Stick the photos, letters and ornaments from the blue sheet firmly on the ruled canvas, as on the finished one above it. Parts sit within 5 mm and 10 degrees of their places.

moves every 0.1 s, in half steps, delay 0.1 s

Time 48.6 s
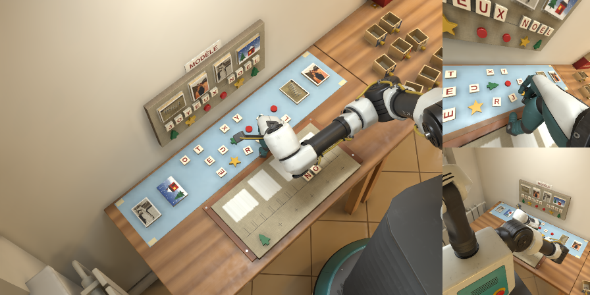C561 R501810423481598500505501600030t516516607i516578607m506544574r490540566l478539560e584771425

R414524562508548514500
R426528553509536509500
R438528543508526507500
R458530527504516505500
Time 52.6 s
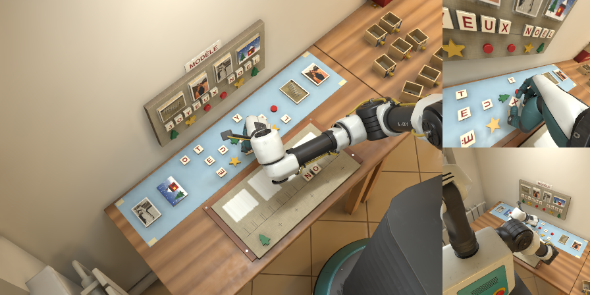C561 R494810421469595504506497600010t518529607i518563608m506544566r490542559l478541554e584777418

R577498410496434498500i501492496m500500498r500501498
R580504409498436499500l500500499
R580510407498438499500
R572516414498448499500
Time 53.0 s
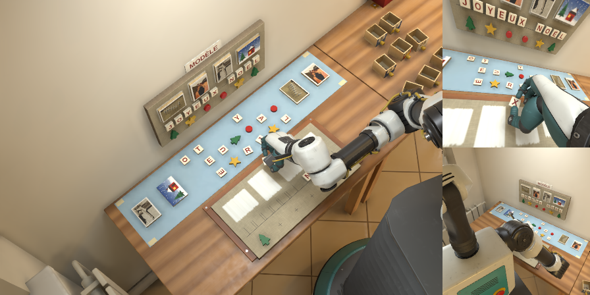C561 R510810403471595489461499592010t518529607i518563608m506545563r490543556l478541552e605776420

R561520426498462499500
R542524448498476499500
R526526464498486499500i501493497
R512518482500492500500t499502498i501495498
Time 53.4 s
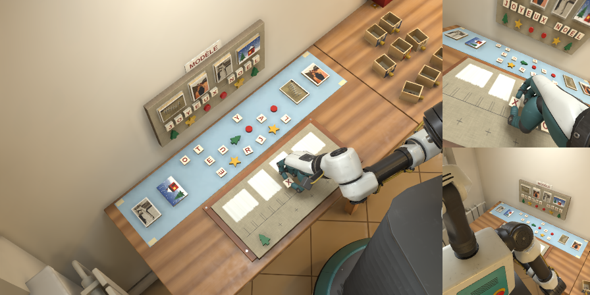C561 R523814389476595481437500577010t518529607i518563608m506545563r490543556l478541551e625780406

Ri501496498m500500501r500499501l501500501
Rm500500502r500499502
Rm500499503l501499502
R499498497t500501499r500500502
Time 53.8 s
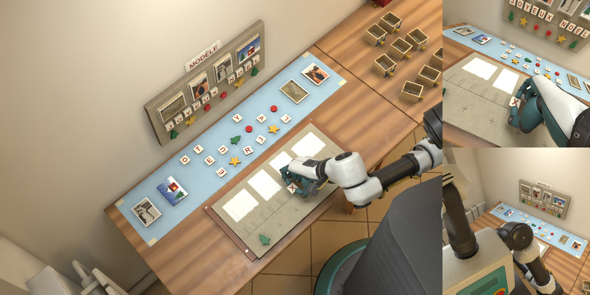C561 R525816387477595480434500575010t517529607i518563608m506545564r490542557l478541552e628780402

R499502497497500501500
R496512498496496503500
R496516500496494503500
R497514501
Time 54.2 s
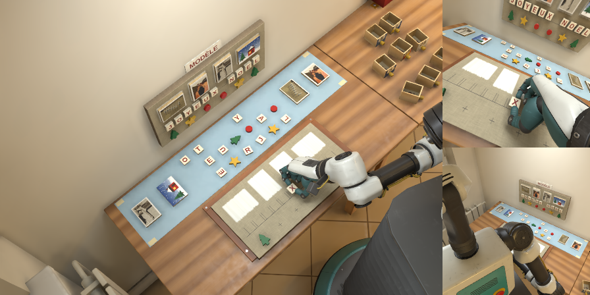C561 R524817386476595479433500575010t517529607i518563608m506544566r490542559l479540553e629779404

R498508499
hold
hold
hold
